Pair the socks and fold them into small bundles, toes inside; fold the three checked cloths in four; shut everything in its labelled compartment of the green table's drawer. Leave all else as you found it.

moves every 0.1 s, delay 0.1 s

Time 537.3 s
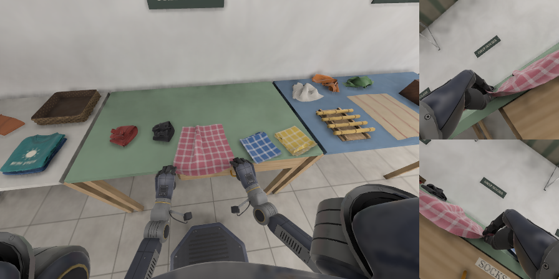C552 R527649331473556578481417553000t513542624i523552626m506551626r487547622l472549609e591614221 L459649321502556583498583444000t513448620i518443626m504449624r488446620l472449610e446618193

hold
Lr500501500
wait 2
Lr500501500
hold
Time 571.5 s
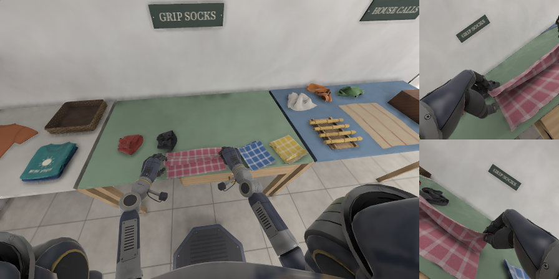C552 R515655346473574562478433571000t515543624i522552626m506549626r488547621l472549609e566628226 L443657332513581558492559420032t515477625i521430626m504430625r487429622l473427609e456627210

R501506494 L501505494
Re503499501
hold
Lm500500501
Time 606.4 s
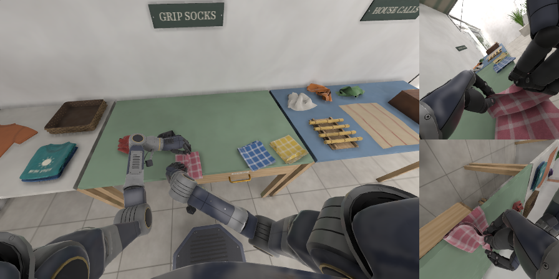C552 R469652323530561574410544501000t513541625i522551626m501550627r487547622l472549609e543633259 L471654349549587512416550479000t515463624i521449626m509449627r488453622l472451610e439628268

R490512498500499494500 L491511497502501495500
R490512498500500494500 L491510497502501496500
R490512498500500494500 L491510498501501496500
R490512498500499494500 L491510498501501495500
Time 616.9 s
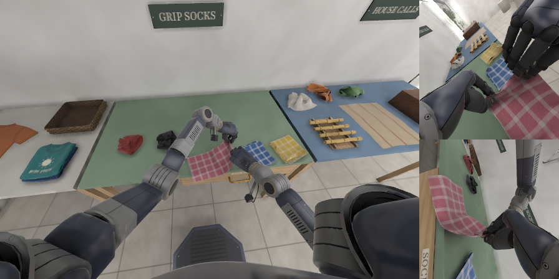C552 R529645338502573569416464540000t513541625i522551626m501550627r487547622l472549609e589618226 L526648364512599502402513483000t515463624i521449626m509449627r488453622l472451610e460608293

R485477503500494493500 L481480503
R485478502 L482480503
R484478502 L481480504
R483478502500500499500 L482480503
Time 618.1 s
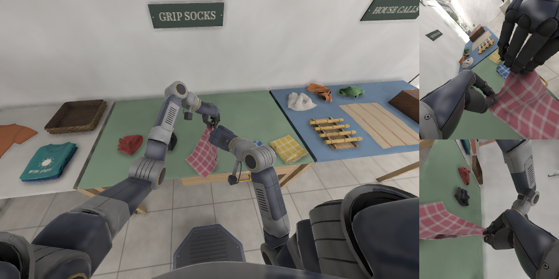C552 R507617343504573568410473534000t513541625i522551626m501550627r487547622l472549609e548634245 L503623368514599502402514483000t515463624i521449626m509449627r488453622l472451610e450604298

R479481499 L482482500
R481480498 L482481499
R481480497 L482481498
R480481497 L481482498
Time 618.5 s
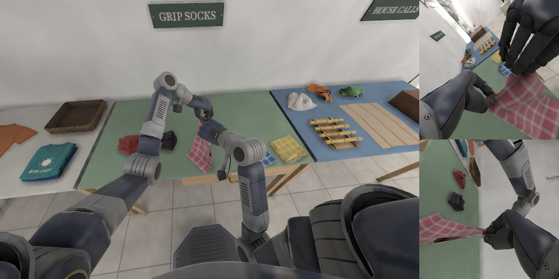C552 R498609344504573568410473534000t513541625i522551626m501550627r487547622l472549609e531632249 L495615369514599502402514483000t515463624i521449626m509449627r488453622l472451610e447601300

R480482497 L481482498
R480481497 L481482498e488491505
R480481497 L482483498
R479481497 L481483498
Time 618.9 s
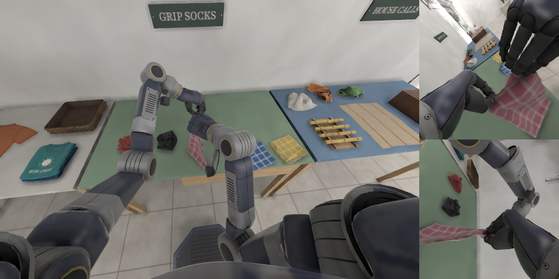C552 R490601343504573568410473534000t513541625i522551626m501550627r487547622l472549609e518627252 L486607368514599502402514483000t515463624i521449626m509449627r488453622l472451610e443598302

R479482497 L481482498
R480483497 L482483498
R482484497 L483485498
R486487497 L486488498
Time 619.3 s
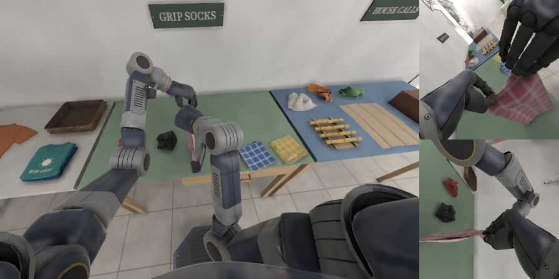C552 R480594342504573568410473534000t513541625i522551626m501550627r487547622l472549609e509622255 L478600368514599502402514483000t515463624i521449626m509449627r488453622l472451610e439595303

R490491498 L491491498
R496495498
R500498498
hold
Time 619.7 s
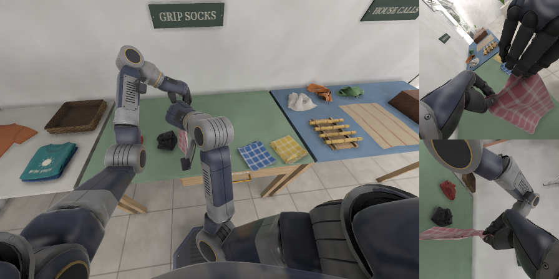C552 R476590342504573568410473534000t513541625i522551626m501550627r487547622l472549609e505619256 L474596368514599502402514483000t515463624i521449626m509449627r488453622l472451610e437593304

L501499499
hold
hold
hold
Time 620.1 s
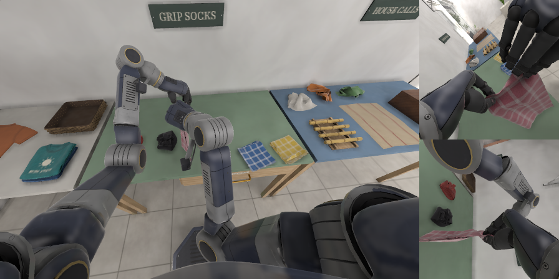C552 R476590342504573569410473534000t513541625i522551626m501550627r487547622l472549609e505619255 L473596368514599502402514483000t515463624i521449626m509449627r488453622l472451610e437593304

hold
hold
hold
hold
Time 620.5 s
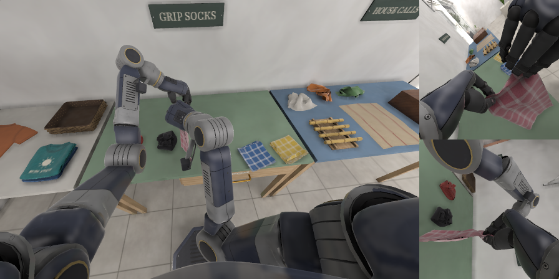C552 R476590342504573569410473534000t513541625i522551626m501550627r487547622l472549609e505619255 L473596368514599502402514483000t515463624i521449626m509449627r488453622l472451610e437593304

hold
hold
hold
hold
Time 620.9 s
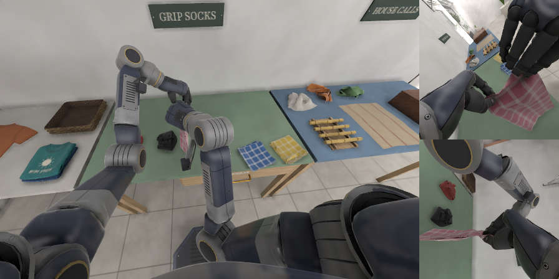C552 R476590342504573569410473534000t513541625i522551626m501550627r487547622l472549609e505619255 L473596368514599502402514483000t515463624i521449626m509449627r488453622l472451610e437593304

hold
hold
hold
hold
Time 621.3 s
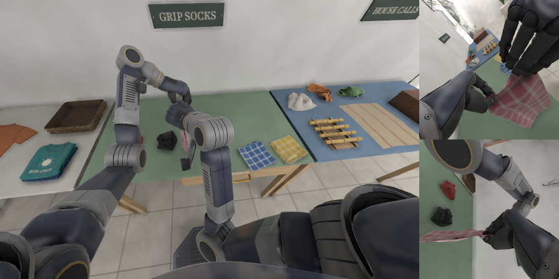C552 R476590342504573569410473534000t513541625i522551626m501550627r487547622l472549609e505619255 L473596368514599502402514483000t515463624i521449626m509449627r488453622l472451610e437593304

hold
hold
hold
hold
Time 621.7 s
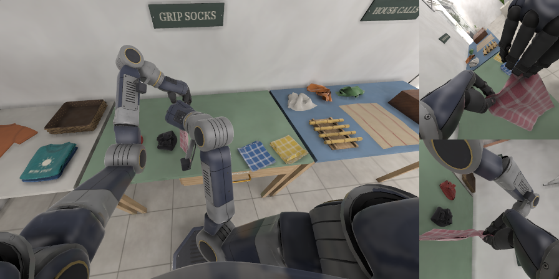C552 R476590342504573569410473534000t513541625i522551626m501550627r487547622l472549609e505619255 L473596368514599502402514483000t515463624i521449626m509449627r488453622l472451610e437593304

hold
hold
hold
hold
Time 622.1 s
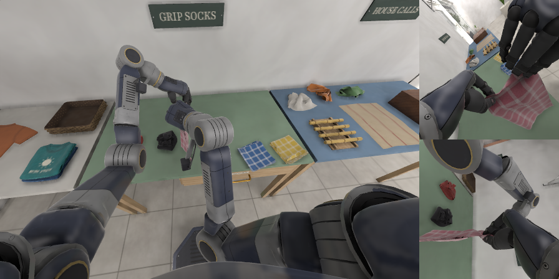C552 R476590342504573569410473534000t513541625i522551626m501550627r487547622l472549609e505619255 L473596368514599502402514483000t515463624i521449626m509449627r488453622l472451610e437593304

hold
R495499498 L496500499
R489500498e496498496 L490500498
R485501498e496498495 L485501498
R484502497e498499496 L483503498
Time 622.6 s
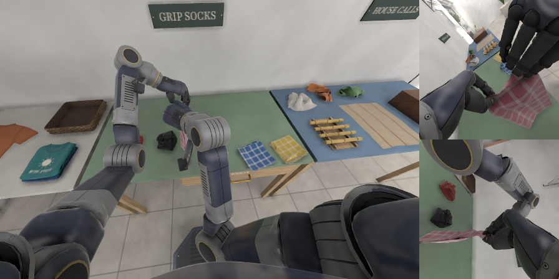C552 R473590342503573569410473534000t513541625i522551626m501550627r487547622l472549609e504618255 L471596368513599502402514483000t515463624i521449626m509449627r488453622l472451610e436593304

R486503497e500501497 L486504498
R491505498e501502497 L491505498
R496507498 L496506498
R501508498 L500507499
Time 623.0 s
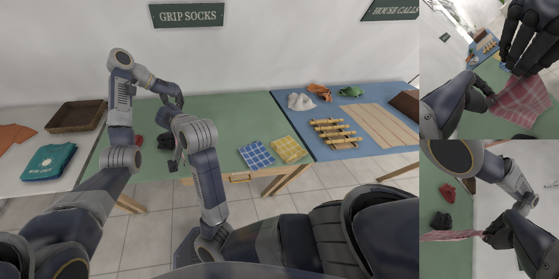C552 R467592342504573569410473534000t513541625i522551626m501550627r487547622l472549609e504618253 L465598367514599502402514483000t515463624i521449626m509449627r488453622l472451610e434594303

R506510499 L506511500
R511514500 L510515500
R515516500 L513516500
R516516500 L514516500
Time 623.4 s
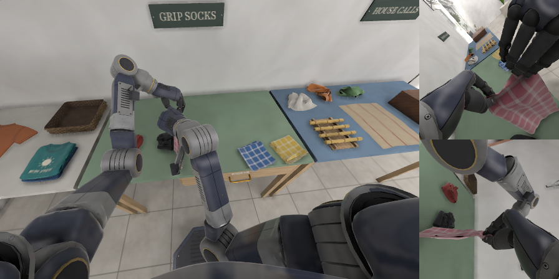C552 R469597342504573568410473534000t513541625i522551626m501550627r487547622l472549609e509622252 L467603367514599502402514483000t515463624i521449626m509449627r488453622l472451610e434597302

R517515499 L516515500
R518514499 L518514500
R521514500 L519514500
R522514500 L520513500
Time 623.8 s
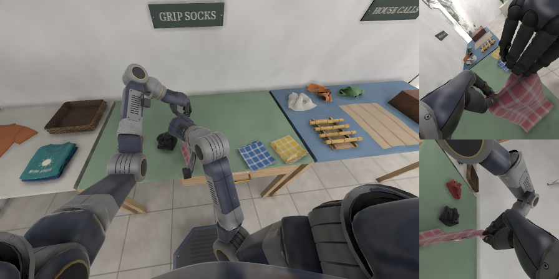C552 R476604342503573569410473534000t513541625i522551626m501550627r487547622l472549609e518627251 L473610368513599502402514483000t515463624i521449626m509449627r488453622l472451610e437600300

R523513500 L521514500
R523514500e523508495 L521514501
R522515500e524507494 L521514501
R520515500e527507495 L520515500
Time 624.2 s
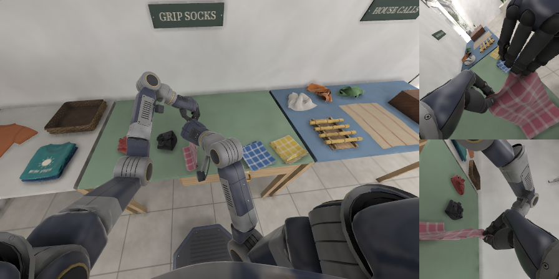C552 R485610343503573569410473534000t513541625i522551626m501550627r487547622l472549609e528631249 L482617368513599502402514483000t515463624i521449626m509449627r488453622l472451610e441603299

R520516500e529506496 L518516500
R519517500e531505495 L518516500
R519517500e532503495 L518517500
R519518500e533502494 L518518500
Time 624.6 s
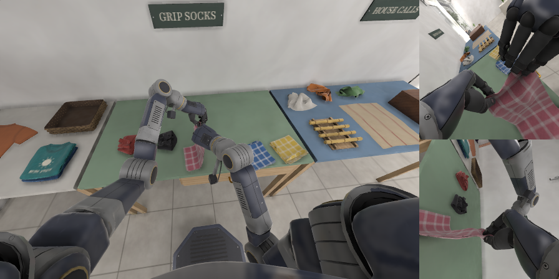C552 R494618343503573569410473533000t513541625i522551626m501550627r487547622l472549609e542634247 L490624369513599502402513483000t515463624i521449626m509449627r488453622l472451610e444605297

R518518499 L517518501
R517518499 L517517501
R518518500 L517517500
R517517499 L516517500
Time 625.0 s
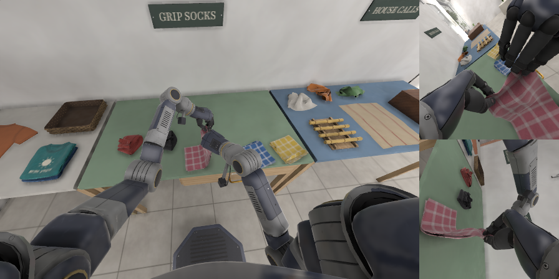C552 R502626344503573569410473534000t513541625i522551626m501550627r487547622l472549609e557634244 L498632369513599502402513483000t515463624i521449626m509449627r488453622l472451610e448606296

R517517499 L516516500
R517517500 L516515500
R517516500 L517515500
R517515499e525492495 L516515501
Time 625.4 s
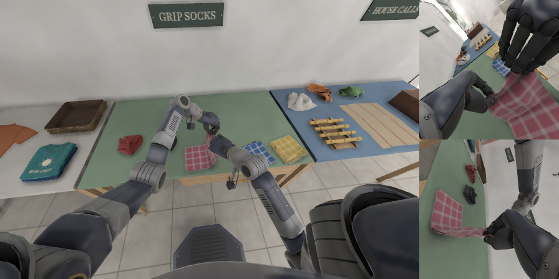C552 R510634344503573569410473534000t513541625i522551626m501550627r487547622l472549609e569631241 L505639369513599502402513483000t515463624i521449626m509449627r488453622l472451610e451607296

R516515499e524491496 L516515500
R516515500 L515514500
R516515500 L515514500
R515514499 L514513500
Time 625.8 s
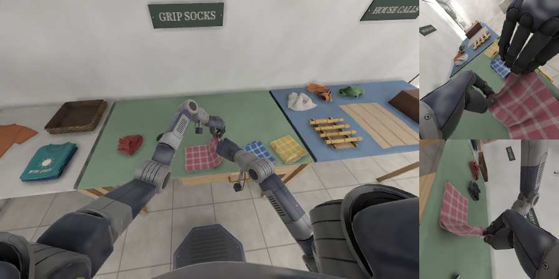C552 R517641345503573568410473534000t513541625i522551626m501550627r487547622l472549609e579627239 L513646370513599502402513483000t515463624i521449626m509449627r488453622l472451610e455606296

R512511499 L511510500
R508507499 L507507500
R504504499 L504503499
hold
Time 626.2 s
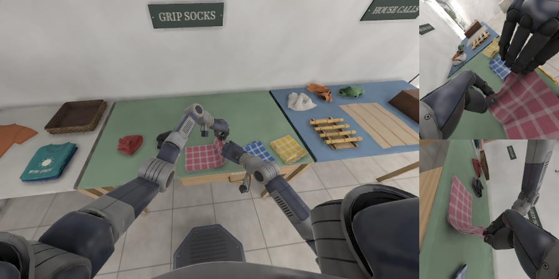C552 R522646345503573569410473534000t513541625i522551626m501550627r487547622l472549609e585624238 L518652370513599502402513483000t515463624i521449626m509449627r488453622l472451610e458604297

hold
L498499499
R498499498
R494499496501499498500 L495499497500500499500
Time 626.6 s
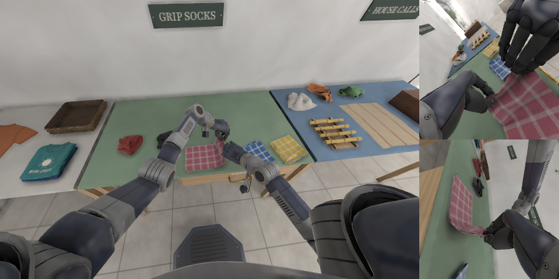C552 R523646345503573569410473534000t513541625i522551626m501550627r487547622l472549609e586623238 L518652370513599502402513483000t515463624i521449626m509449627r488453622l472451610e458604297

R490499495501498496500 L491499495501499498500
R485499493501496494500 L486499494501498498500
R481499492501495492500 L483500493500497498500
R479500492501494491500 L482500492500497498500
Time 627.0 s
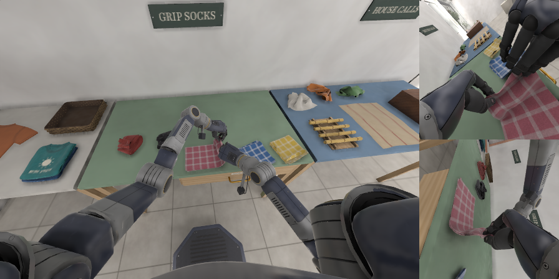C552 R518646343505571570407478529000t513542624i522551626m501550627r487547622l472549609e584625238 L514652369516599503403516481000t515463624i521449626m509449627r488453622l472451610e456608294

R478500492501494491500 L482500492501497498500
R478500492501494491500 L482500493501497498500
R478500493501494491500 L482500493500498497500
R478501494501494491500 L481500494500498496500
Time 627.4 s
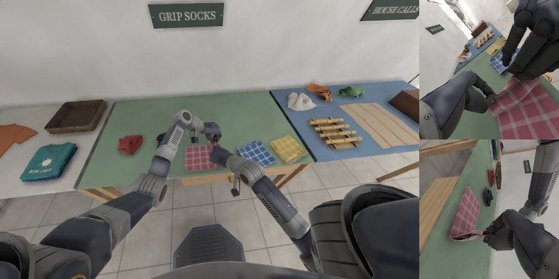C552 R509647341509569571402491520000t513542624i522551626m501550627r487547622l472549609e577628241 L507652366519598505405519477000t515463624i521449626m509449627r488453622l472451610e451614288

R479502495500495490500 L481500495501499495500
R479503495500496489500 L481501495502500495500
R478504496500496489500 L481503496502500494500
R478505496499496489500 L482504496501500493500
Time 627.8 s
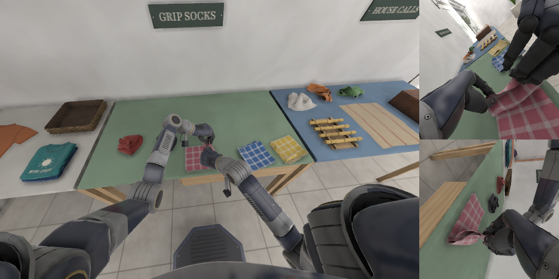C552 R500648339514567573401507513000t513542624i522551626m501550627r487547622l472549609e567632244 L499652364526596507407527476000t515463624i521449626m509449627r488453622l472451610e447618284

R478506496499496489500 L482504496501500493500
R479507496499495489500 L482505496502500493500
R480507497499495489500 L482505496502500493500
R480508497500496489500 L483506496502500493500
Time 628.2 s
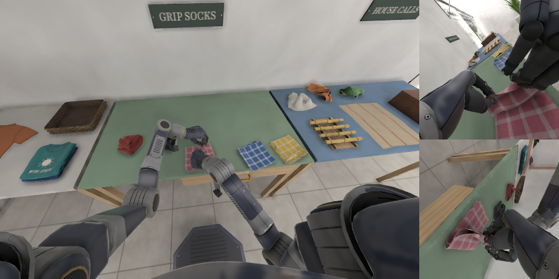C552 R491651338520566573403524506000t513542624i522551626m501550627r487547622l472549609e553634246 L491654363537593509410538477000t515463624i521449626m509449627r488453622l472451610e445621280

R481510496500497489500 L483508496502500493500
R482511496500497489500 L484508497502500493500
R483510497500497489500 L485508497502500493500
R486509497500497491500e478497498 L488507497501500494500
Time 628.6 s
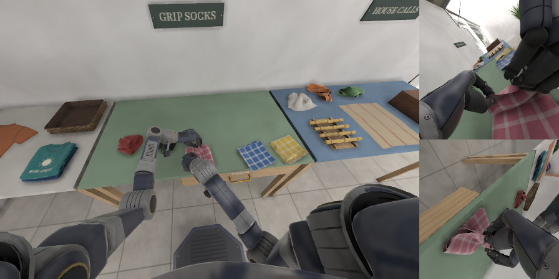C552 R483655337528562574408540501000t513542624i522551626m501550627r487547622l472549609e541634246 L484658362547588512415548478000t515463624i521449626m509449627r488453622l472451610e442622278

R491507498501498494500 L492506497501500496500
R496504498 L496503498
R499500499
L501499499500500500500
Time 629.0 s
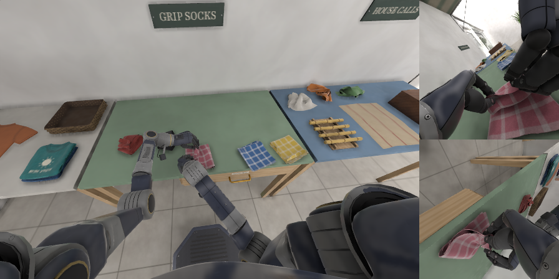C552 R480658337531559575412547499000t513542624i522551626m501550627r487547622l472549609e535633246 L481660362551585513418553478000t515463624i521449626m509449627r488453622l472451610e441622278

hold
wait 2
R502500499 L501499499
L502500499
L502500499
